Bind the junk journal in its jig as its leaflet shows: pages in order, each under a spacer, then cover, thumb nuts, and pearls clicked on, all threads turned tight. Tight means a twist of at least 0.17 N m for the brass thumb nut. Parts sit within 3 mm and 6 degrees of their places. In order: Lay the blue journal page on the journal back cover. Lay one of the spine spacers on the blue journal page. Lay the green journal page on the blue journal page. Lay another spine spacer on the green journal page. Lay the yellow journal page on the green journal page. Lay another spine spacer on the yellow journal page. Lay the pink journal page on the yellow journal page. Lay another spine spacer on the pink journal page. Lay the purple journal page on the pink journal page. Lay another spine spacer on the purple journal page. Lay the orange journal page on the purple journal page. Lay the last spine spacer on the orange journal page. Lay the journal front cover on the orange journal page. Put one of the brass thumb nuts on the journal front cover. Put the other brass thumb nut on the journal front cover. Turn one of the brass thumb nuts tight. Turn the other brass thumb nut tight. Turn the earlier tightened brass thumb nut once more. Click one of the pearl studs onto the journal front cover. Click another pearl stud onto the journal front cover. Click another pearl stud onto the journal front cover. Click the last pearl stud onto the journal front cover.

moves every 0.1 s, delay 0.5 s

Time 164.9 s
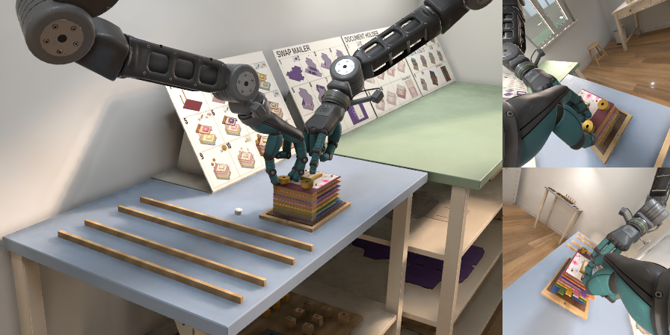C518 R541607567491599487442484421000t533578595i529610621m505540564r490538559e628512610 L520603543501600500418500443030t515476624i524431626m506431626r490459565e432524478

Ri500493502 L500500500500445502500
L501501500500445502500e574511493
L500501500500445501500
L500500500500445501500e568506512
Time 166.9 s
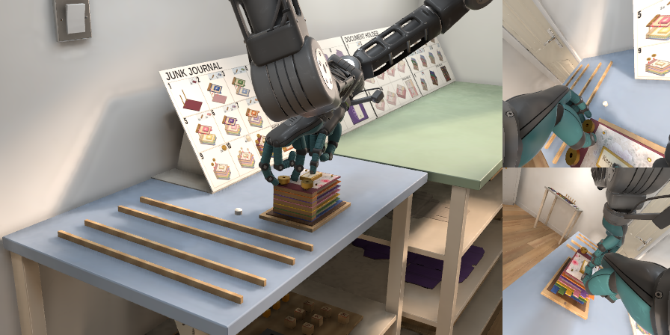C518 R541607567491599487441484421000t533578595i529610622m505540564r490538559e628512610 L519604542500600500594500534030t515476624i524431626m506431626r490459566e517542464

L500500500500540499500t500492497i499506498m500504497r500500498
L500501500500548499500t501486495i499509497m500507496r500500497e447503479
L500500499500553499500
L500500499501554500500i498509497m500507497r500500497
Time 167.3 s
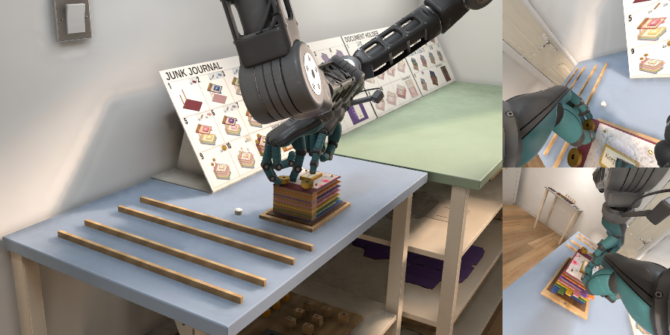C518 R541607567491599487442484421000t533578595i529610622m505540564r490538559e628512610 L519604542500600499597500524019t515471625i524437626m506438626r490459566e513543464

L501500499501553499500t501486496r500500497e435492489
Ri499494502 L500500500500553499500
L500500500500554499500r500500497
L500500499500554499500e436481509
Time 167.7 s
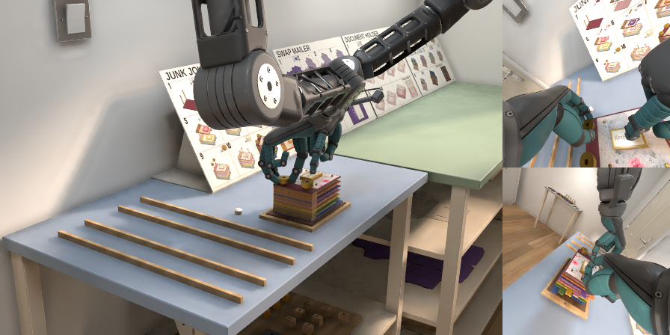C518 R541607567491599487442484421000t533578595i529610621m505540564r490538559e628512610 L519604542500600499594500466017t516469624i524437626m506439625r490459564e498544457

L500500499500553499500
L500500499500553499500r500499498e441477528
L500500499500552499500
L500500499499550499500
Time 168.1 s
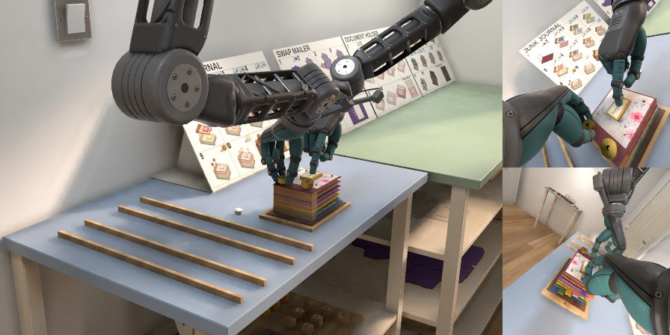C518 R541607567491599487442484421000t533578595i529610621m505540564r490538559e628512610 L519604542500600500544500410016t516469624i524437626m506439625r490459561e472541452

L501500499499547499500r500499498
L501500500499545499500e463469568
L501499500499543499500
L501499499499541499500
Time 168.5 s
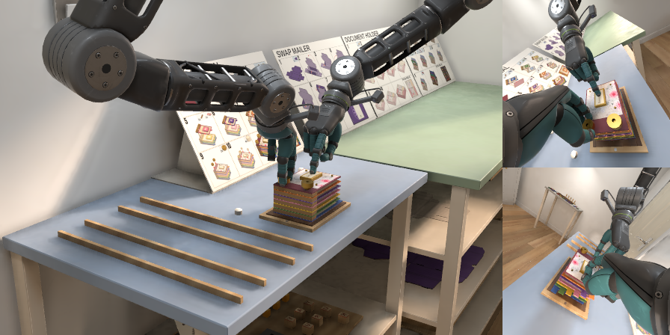C518 R541607567491599487442484421000t533578595i529610621m505540564r490538559e628512610 L519604543499600501470500405016t516469624i524437626m506439625r490459558e447533459

L501499499499539499500
L500500499499537500500
L499500500499533501500e514459571
L499500500499531501500e514482538
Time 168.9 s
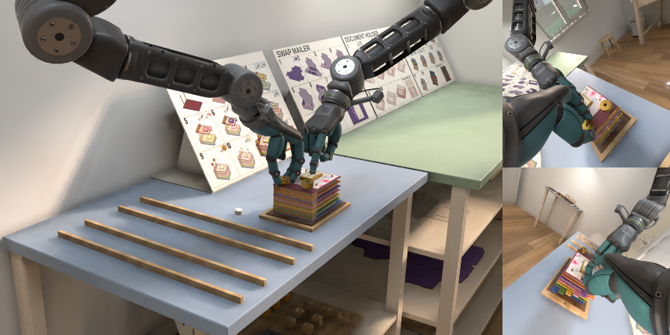C518 R541607567491599487442484420000t533578595i529610621m505540564r490538559e628512610 L519604543500600501418500443016t515469624i524437625m506439625r490458556e430522481

Ri499493503 L500500499499532500500e510507508
L500500498499540499500t499487496m500506498r499499500e513521500
L500500498499547499500
L500500499499543500500e522515514
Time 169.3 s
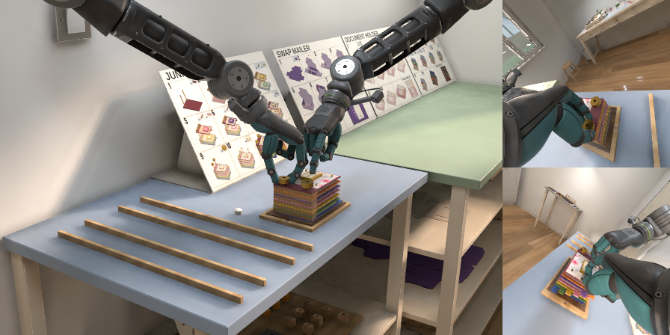C518 R541607567491599487442484420000t533578595i529610621m505540564r490538559e628512610 L520604542500600501400500495016t516469624i524437625m506439625r490458556e426505515

L500500499500532500500e518515507
Ri499494502 L500500499500517500500
hold
L500500499
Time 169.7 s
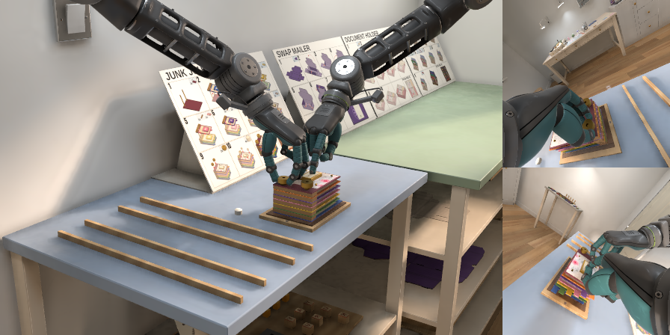C518 R541607567491599487441484421000t533578595i528610622m505540564r490538559e628512610 L520604542500600500410500544016t515469624i524437625m506438625r490457556e432504524

Ri500493502
Lt501489497i499506498m500505498
Lt500496499i500502499m500502499e499504496
L500499500500497500500t500501500i500499500m500499500e497508490
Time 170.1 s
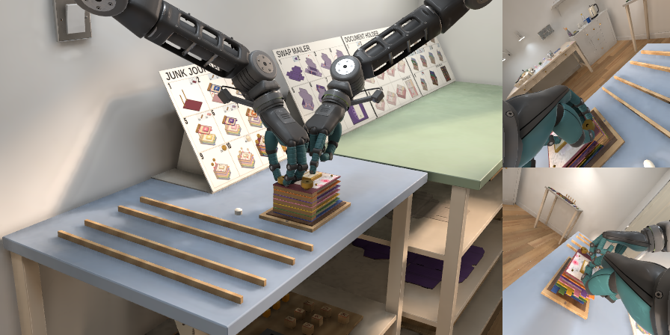C518 R541607567491599487442484421000t533578595i528610621m505540564r490538559e628512610 L520604542500600500434500575016t514470624i523438625m506439625r489457556e439509527

L499499499500486500500t500503500i500497500m500497500e490510479
L499500499500473500500t500505500i500495500m500495500
L499500499500460501500t500505500i500495500m500493500r500502504
L500500500500451501500t501503500r501503506
L501500500500447500500t501501500m500497500r501502507e480510446
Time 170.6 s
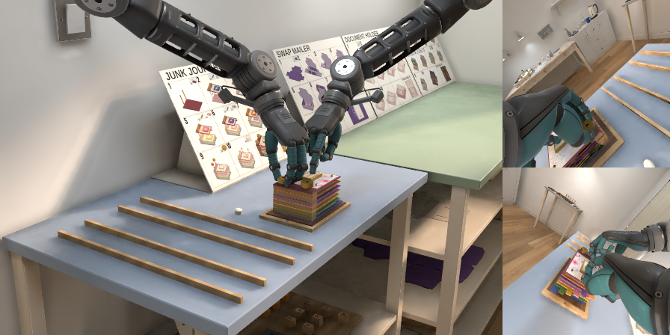C518 R541607567491599487441484421000t533578595i529610621m505540564r490538559e628512610 L520604542500600500433500574018t514471624i524437625m506439625r489457556e439509527

L501500499501447499500r500501506e489519433
L501500498501449499500r500500504
L501499499501450500500r500500503
L501500501501450500500
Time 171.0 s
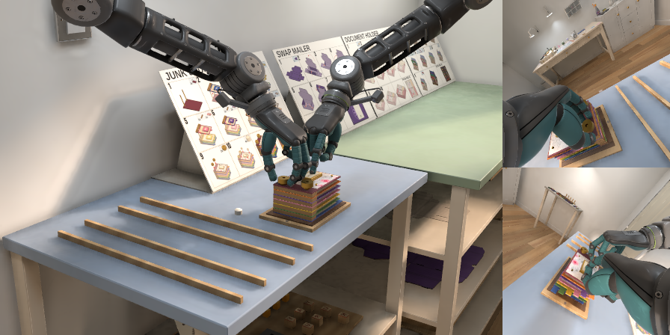C518 R541607567491599487441484421000t533578595i529610621m505540564r490538559e628512610 L519604542499600499408499540029t514476624i524432625m506432625r489458558e433512517

L501500500501451501500
Ri499493503 L499500500501451501500
L499500500501451501500
L500501500501449501500
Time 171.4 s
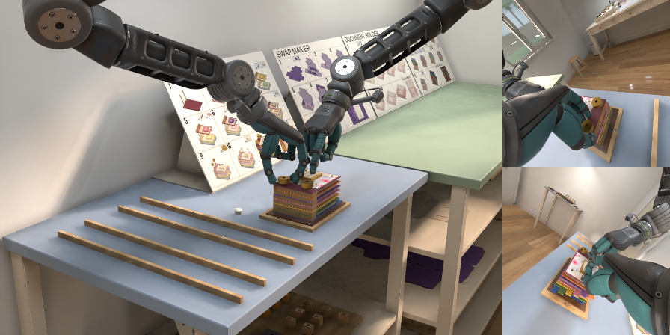C518 R541607567491599487441484421000t533578595i529610621m505540564r490538559e628512610 L519604542500600499405500468030t515476624i524431625m506430625r490460565e428518493

Ri499493502 L501500500501447501500e566518459
Ri499494502 L501500500501446501500
L500500501500445502500
L501500500500444502500e576511491
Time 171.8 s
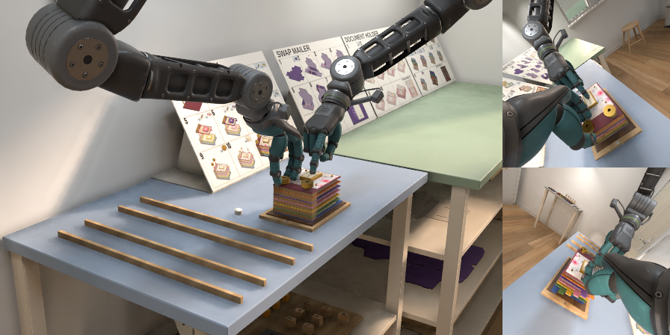C518 R541607567491599487441484421000t533578595i529610621m505540564r490538559e628512610 L519603543501600499448500415030t515476624i524431625m506430625r490460566e441530464

L501500500500444501500
Ri499493502 L500500500500445501500e569505512
L500500500499445501500e563504522
L500499501499444502500
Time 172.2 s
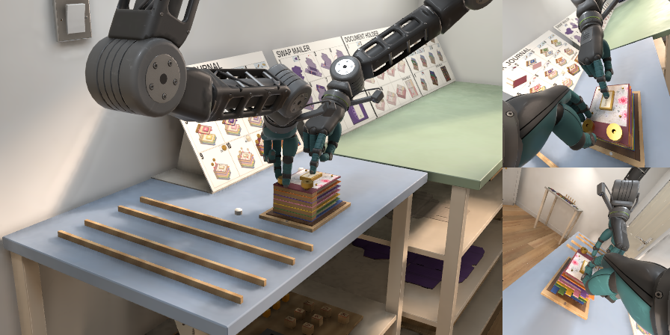C518 R541607567491599486442484421000t533578595i529610622m505540564r490538559e628512610 L519604542501600500519500402030t515476624i524431625m506430625r490460566e465537446

L500499501499444501500
L502500500499448501500e544498536
L501500500499458501500e519503535
L499500501499470501500e503506527
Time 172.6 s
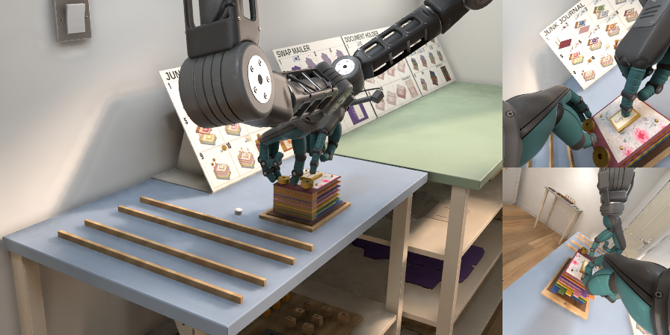C518 R541607567491599487442484421000t533578595i529610621m505540564r490538559e628512610 L519604542501600500582499443030t515476624i524431625m506430625r490460566e494540445

L500500500499484500500
hold
hold
hold
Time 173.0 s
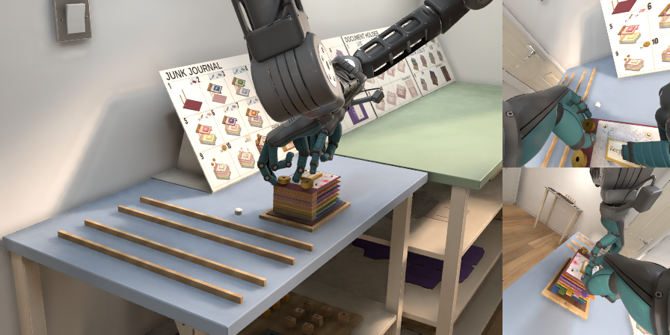C518 R541607567491599487441484421000t533578595i528610621m505540564r490538559e628512610 L519604542500600500599500514030t515476624i524431625m506430625r490460566e517540457

L501500500500502500500t500496500i500505500m500505500e494502500
Ri500493502 L501500500500503500500e489504500
L500501500500506500500t500496500i500505500m500505500
L500500500500509500500t500496500i500505500m500505500
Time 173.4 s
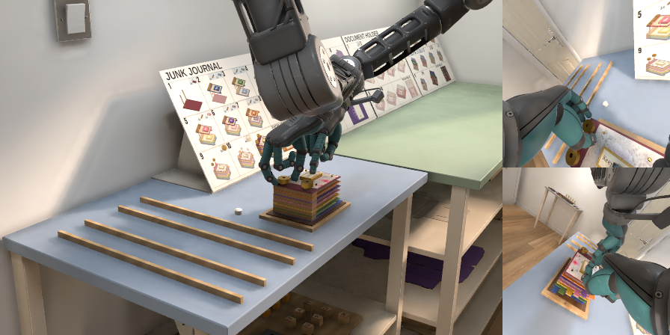C518 R541607567491599487442484421000t533578595i528610621m505540564r490538559e628512610 L519604542500600500594500534030t515476624i524431625m506430625r490460566e518541464

L500500499500519500500i500505500m500505500
Ri499493503 L500500500500530499500t500501500i500501500m500501500
L500500499500543499500t500495499i499503499m500502499r500500499
L501501500500552500500t500489497i499505498m500504498r500500497e442503477
L500501499500557500500t500490497
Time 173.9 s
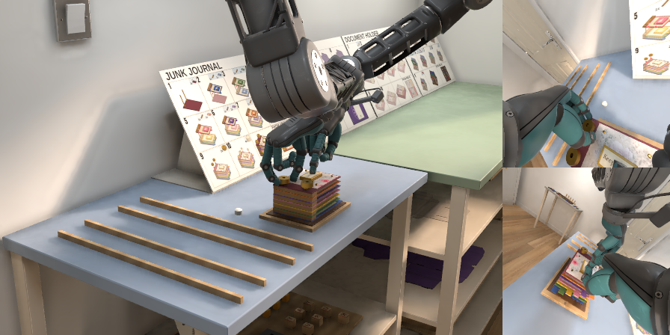C518 R541607567491599487441484421000t533578595i529610621m505540564r490538559e628512610 L519604542500600500596500529022t515472624i524436625m506435625r490460566e515542464

L500500500500558499500t500492498i499506498m500504498r500500497
L500500499500558499500t500491498i499506498m500504498r500500497e428489490
L500500499500558499500t500490497i499507498m500505498
L500500499500558499500t501488497i499508498r500500497
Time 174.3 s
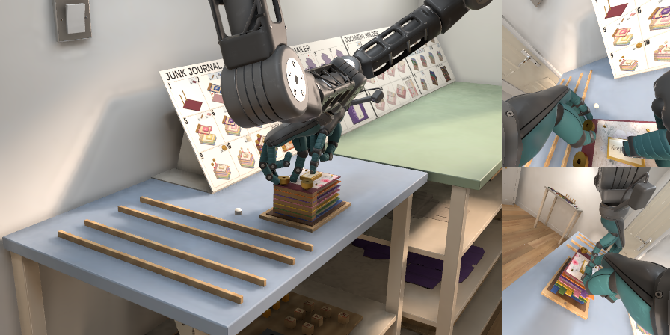C518 R541607567491599487441484421000t533578595i529610621m505540564r490538559e628512610 L519604542500600500600500490020t516472624i524437626m506437626r490460566e504543457

L500500499500558499500e431479516
L500500500500557499500r500499497
L500500500500556499500r500499497
L500500500500552498500e447475547
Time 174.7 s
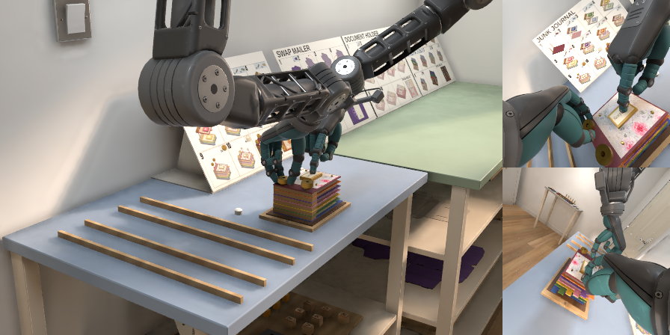C518 R541607567491599487442484421000t533578595i529610622m505540564r490538559e628512610 L519604542500600500561500421017t516470624i524437626m506438625r490459562e477542451

L500500500499548498500
Ri499493502 L501500500499545499500r500499499
L501500500499544499500
L501500500499544499500t500490497i499507498r500499499
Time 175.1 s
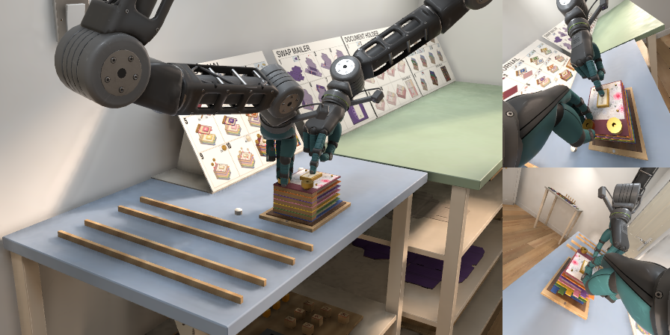C518 R541607567491599487442484421000t533578595i529610622m505540564r490538559e628512610 L519604543499600500483500401017t516469624i524437626m506438625r490459559e450534457

L501500500499541499500t500492498i499505498m500503499e490453591
L500500500499536500500t500491497i499506498
L499500500499533500500t501489497m500504498e512461570
L499500500499533501500t501487496i498507498m500505498e516476549
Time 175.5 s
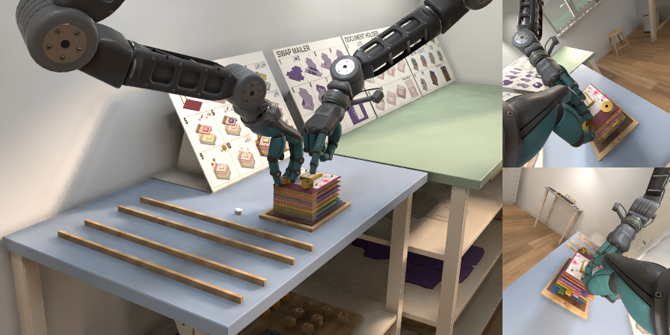C518 R541607567491599487442484421000t533578595i529610622m505540564r490538559e628512610 L519604543500600501423500436017t516470624i524438626m506438625r490458556e431523479

L500501500499536501500t500488497e516498525
L500500499499541500500t500489497i498509497
L501500499499541499500e517517508
L501500499499537499500e517520504
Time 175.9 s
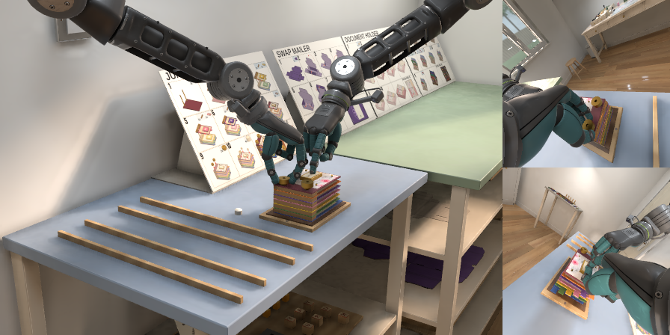C518 R541607567491599487442484421000t533578595i529610621m505540564r490538559e628512610 L520604542500600501401500488017t515470624i524438625m506438625r490457556e426506513

L501500499499528500500e514518501
L500500499500515500500t500490497i499507498m500504498
L500500499t500492498i499506499m500503499
hold
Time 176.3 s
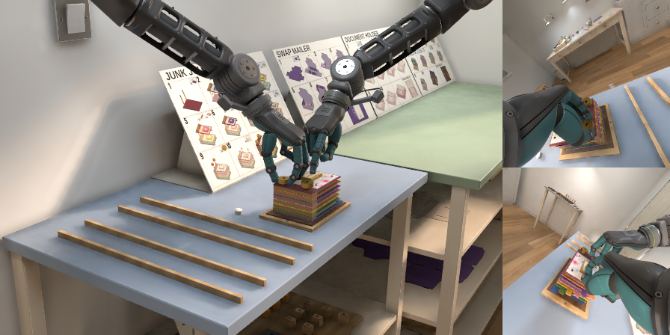C518 R541607567491599487441484421000t533578595i529610621m505540564r490538559e628512610 L519604542499600500407499538017t516469624i524437626m506438625r490457555e433502526

Lt500491497i499506498
Lt500494499i499504499m500502499
L500500500500499501500t500499500i500501500m500501500e500504496
L500499500500494501500t500502500i500498500m500498500e496509487
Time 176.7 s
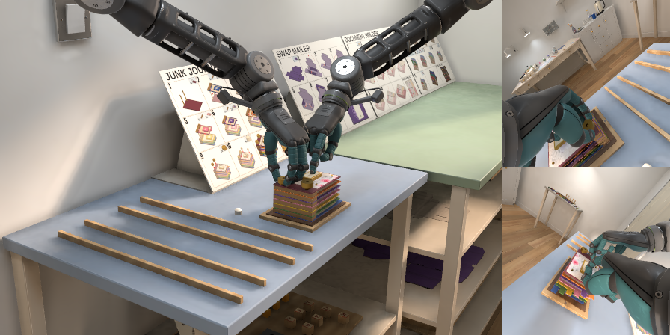C518 R541607567491599487441484421000t533578595i529610621m505540564r490538559e628512610 L520604542500600500429501571017t515470624i524438625m506438625r490457555e438508528

L500500499500483500500t500504500i500496500m500496500
L500500499500470500500t500504500i500495500m500495500
L499500499500457500500i500496500m500496500
Ri499493503 L500500500500450500500t500501500i500497500m500497500r500502504
L500500499500449499500r500501505e484515441
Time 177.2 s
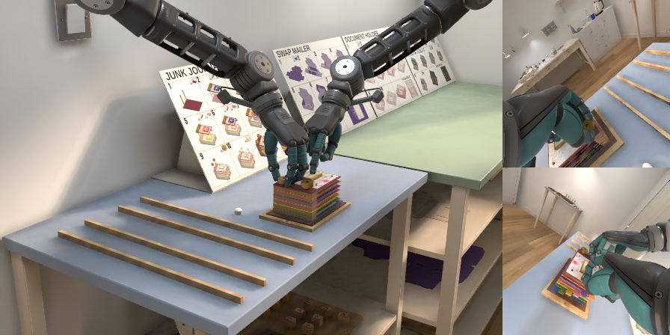C518 R541607567491599487441484421000t533578595i529610621m505540564r490538559e628512610 L520604542500600500429500571018t515471624i524437626m506438625r490457555e438508527

L502500499501451499500r500500507e494525430
L501500498501452500500r500501506
L501500500501452501500r500501505
Ri500494502 L500500500501452500500
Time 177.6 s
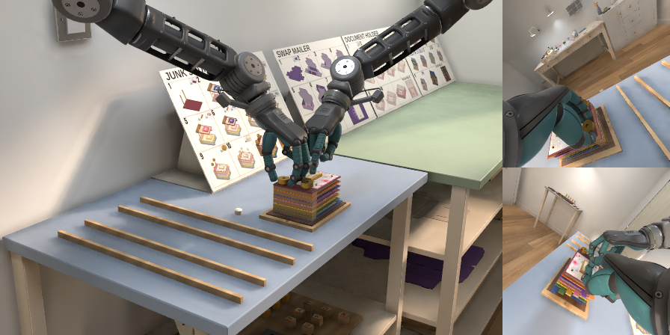C518 R541607567491599487441484421000t533578595i529610621m505540564r490538559e628512610 L520604542499600500408499539027t515475624i524432626m506433625r490457555e431511516

L500501499501453500500
L499500500501452501500
L500500500500450501500e555523444
Ri499494502 L501500500500448501500
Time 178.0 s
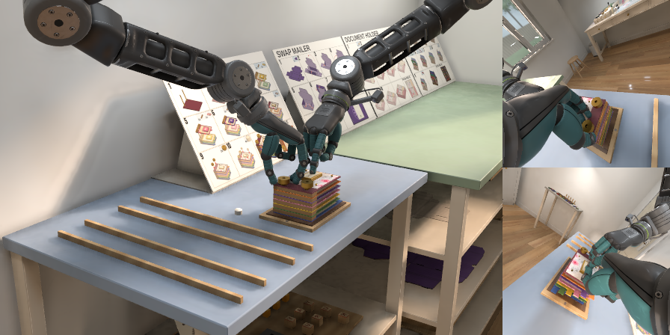C518 R541607567491599486442484421000t533578595i529610622m505540564r490538559e628512610 L520604542500600499405500470029t515475624i524431626m506431625r490459563e428519491

L500500500501446501500e567518462
L501500500501445502500
L500500500500445502500r500500501e573513484
L501500501500445501500
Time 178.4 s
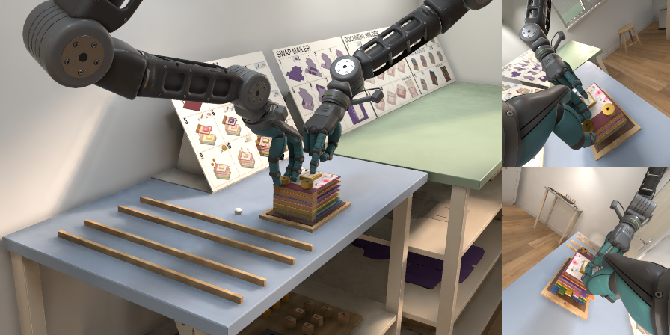C518 R541607567491599486442484421000t533578595i529610622m505540564r490538559e628512610 L519604543501600500444500417029t515475624i524431626m506431625r490459565e442530462

L500500501500445501500e572507505
Ri499494502 L501500500499445501500e567506515
L501500500499445502500e561504524
L500500500499446502500
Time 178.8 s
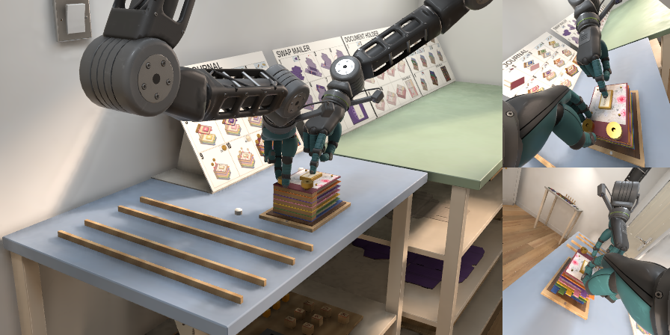C518 R541607567491599486441484421000t533578595i529610622m505540564r490538559e628512610 L519604542501600500515500401029t515475624i524431626m506431625r490459565e467537446

L501500500499446501500
L501500500499450500500e540499534
L501500500499460500500e516504533
Ri500493502 L499500500499473501500e502506524
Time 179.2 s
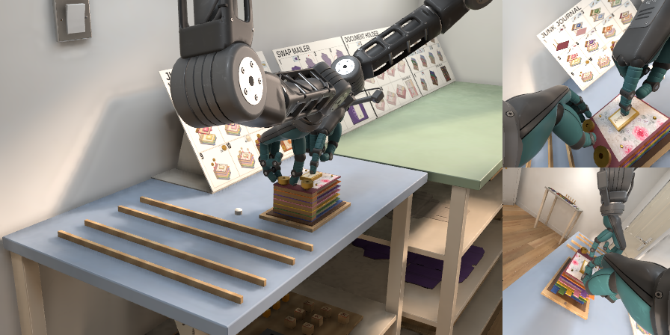C518 R541607567491599487441484421000t533578595i529610621m505540564r490538559e628512610 L519604542502600500580499440029t515475624i524431626m506431625r490459566e495540446

L501500499
L501500499499496500500
hold
hold
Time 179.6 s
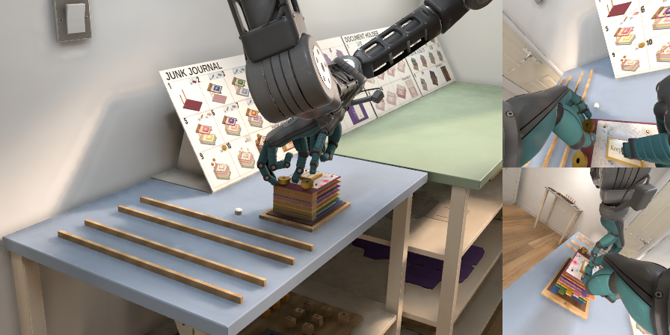C518 R541607567491599487441484421000t533578595i528610621m505540564r490538559e628512610 L519604542501600501600499510029t515475624i524431626m506431625r490459566e516540458

L501500500500502500500t500495500i500507499m500505500e494502501
L500500501500504500500e489503501
Ri499493502 L499500501500506500500i500506500m500505500e489503499
L500500500500509499500t500496500i500504500m500505500
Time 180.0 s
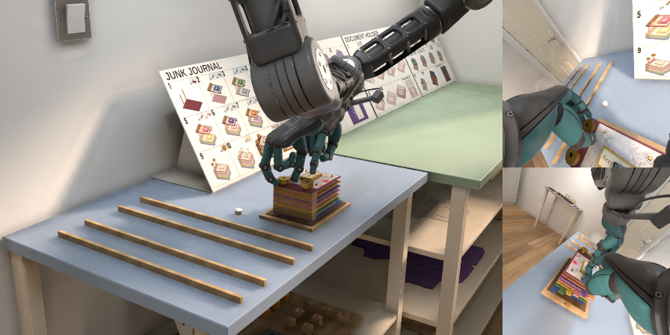C518 R541608567491599487441484421000t533578595i529610621m505540564r490538559e628512610 L519604542500600500594500533029t515475624i524431626m506431625r490459566e517542464

L501500499500519499500t500501500i500505500m500502500
L500501499500530500500t500497499i500502499m500502499
Ri499492503 L500501499500543500500t500489497i499506498m500505497r500500497e455505480
L501501500500553500500t501481494i498508497m500508496
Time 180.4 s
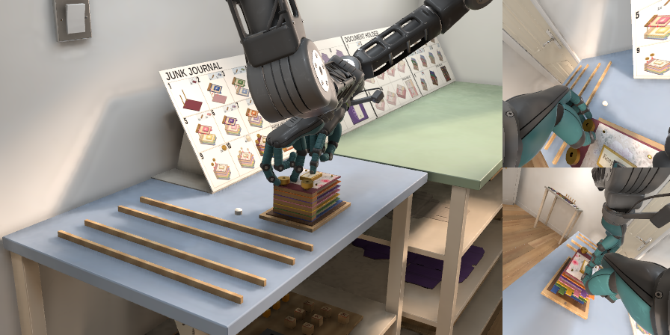C518 R541607567491599487441484421000t533578595i529610621m505540564r490538559e628512610 L519604542500600500595500531021t515472624i524436625m506435625r490459566e515542464

L500500499500558500500t501480494i498510497r500500497
Ri499493503 L500500499500559500500i498511497m500509497r500500497e429493485
L500500499500559499500r500500497
L499500500500559499500i498511496r500500497
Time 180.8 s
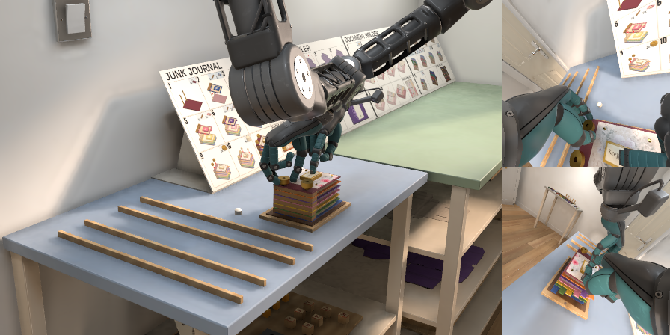C518 R541608567491599487441484421000t533578595i529610621m505540564r490538559e628512610 L519604542500600500600500506019t515472625i524438626m506437626r490459566e508543460

Ri499493502 L500500499500558499500r500500497e429481507
L500500499500558499500
L500500500500558499500r500499497
L500500500499556498500e440474539
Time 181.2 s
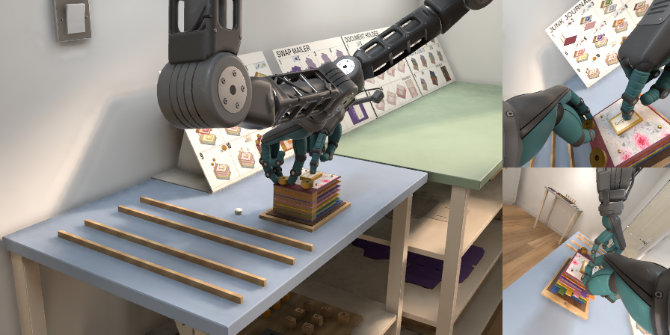C518 R541607567491599487441484421000t533578595i529610621m505540564r490538559e628512610 L519604542499600500575500434017t515469624i524437626m506438625r490459563e483543453

L500500500499552498500
L500500500499548498500r500499499
L501500500499546499500
L501500500499545499500t500483495m500507497r500499499
